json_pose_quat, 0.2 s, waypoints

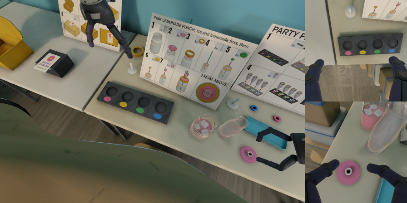R 296 -305 71, -13 68 -72, 97 24 5, 51, tips 0 -41 142, 0 27 131. L 371 292 269, 0 0 -100, 0 -100 0, 126, tips 0 75 146, 0 -74 147. Base. Camera 82 22 581, 44 17 -88, 37 -93 0
{"right": {"position": [0.296, -0.305, 0.071], "rotation": [0.278, -0.565, -0.736, -0.249], "gripper": 0.051, "thumb": [0.000, -0.041, 0.142], "index": [0.000, 0.027, 0.131]}, "left": {"position": [0.371, 0.292, 0.269], "rotation": [0.000, -1.000, 0.000, 0.001], "gripper": 0.126, "thumb": [0.000, 0.075, 0.146], "index": [0.000, -0.074, 0.147]}, "base": [0.000, 0.000, 0.000]}

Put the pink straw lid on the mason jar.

{"right": {"position": [0.285, -0.311, 0.063], "rotation": [0.249, -0.508, -0.806, -0.172], "gripper": 0.037, "thumb": [0.000, -0.029, 0.131], "index": [0.000, 0.023, 0.130]}, "left": {"position": [0.370, 0.293, 0.269]}}
